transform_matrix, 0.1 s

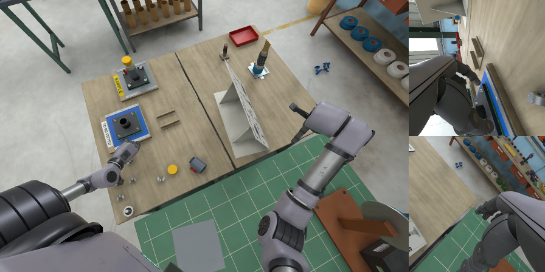R 621 -128 317, -13 -4 -99, 94 -33 -11, 96, tips 15 -12 123, 26 105 124, 5 106 125, -16 106 122, -40 102 103. L 222 498 77, 29 71 -64, -94 35 -3, 44, tips 15 -7 124, 24 -87 126, 5 -43 74, -11 -40 66, -27 -38 59. Base. Camera 206 32 924, 30 21 -93, 57 -82 0
right matrix: 0.319 0.939 -0.128 0.621 0.945 -0.326 -0.036 -0.128 -0.075 -0.110 -0.991 0.317; gripper: 0.096; thumb: 0.015 -0.012 0.123; index: 0.026 0.105 0.124; middle: 0.005 0.106 0.125; ring: -0.016 0.106 0.122; little: -0.040 0.102 0.103
left matrix: -0.202 -0.937 0.285 0.222 -0.613 0.348 0.710 0.498 -0.764 -0.031 -0.644 0.077; gripper: 0.044; thumb: 0.015 -0.007 0.124; index: 0.024 -0.087 0.126; middle: 0.005 -0.043 0.074; ring: -0.011 -0.040 0.066; little: -0.027 -0.038 0.059
base: 0.000 0.000 0.000

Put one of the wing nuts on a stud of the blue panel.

right matrix: 0.319 0.939 -0.127 0.621 0.945 -0.326 -0.036 -0.128 -0.075 -0.109 -0.991 0.317
left matrix: -0.223 -0.926 0.303 0.187 -0.625 0.375 0.685 0.456 -0.748 -0.036 -0.662 0.068; gripper: 0.038; thumb: 0.015 -0.012 0.124; index: 0.024 -0.082 0.126; middle: 0.005 -0.043 0.073; ring: -0.012 -0.040 0.065; little: -0.027 -0.038 0.058
